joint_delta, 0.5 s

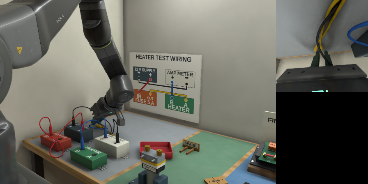R joints -24 72 59 66 44 72, 630 381 22, 7 73 -68, -99 10 1, 16. Torso joints 417. Base. Camera -28 -394 347, 75 63 -20, 64 -77 0

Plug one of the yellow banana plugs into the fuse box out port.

R521500522517499457500
